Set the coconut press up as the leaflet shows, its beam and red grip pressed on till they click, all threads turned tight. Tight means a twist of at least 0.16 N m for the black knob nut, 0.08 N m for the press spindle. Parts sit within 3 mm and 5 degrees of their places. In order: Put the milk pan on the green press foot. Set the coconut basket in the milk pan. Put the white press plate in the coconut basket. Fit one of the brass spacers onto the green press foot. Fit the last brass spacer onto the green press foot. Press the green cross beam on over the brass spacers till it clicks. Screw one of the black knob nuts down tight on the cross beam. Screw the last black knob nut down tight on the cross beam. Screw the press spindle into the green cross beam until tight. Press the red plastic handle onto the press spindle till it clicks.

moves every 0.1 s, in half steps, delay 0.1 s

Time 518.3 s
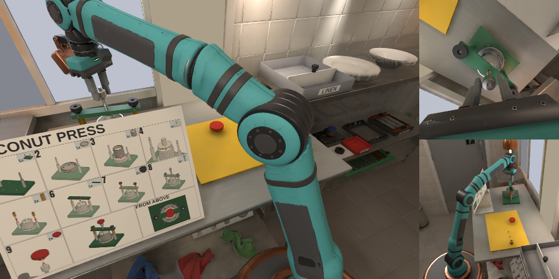C540 R421584400500600501473501404034

R504496499498372500500
R504498500498372500500
R502498499500372500500
R503496499500372500500
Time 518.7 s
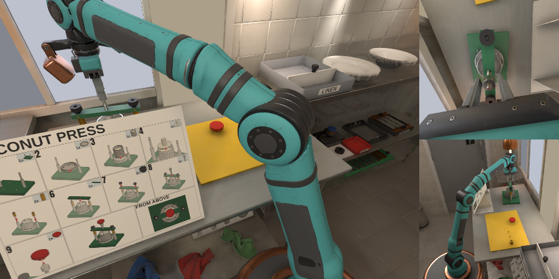C540 R421584400500600500551500414034

R502496497500372500500
R503496500500372500500
R502498499500372500500
R504496499499372498500
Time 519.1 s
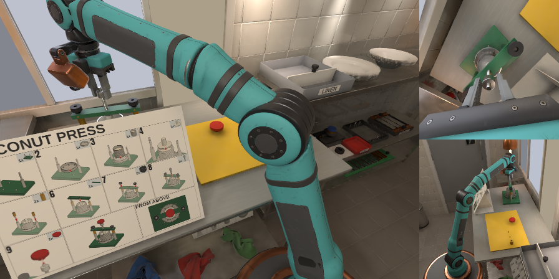C540 R421584400500600501597500477034

R504496498500372498500
R502498498500374500484
R502498499500414500500
R503498499500468500500
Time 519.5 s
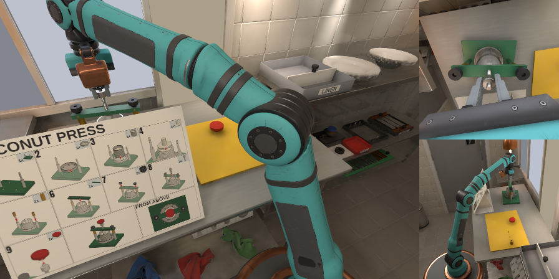C540 R421584400500600500584500554025

R503498500500536500500
R503498500500588500500
R503498499500620500504
R504498500500630500500
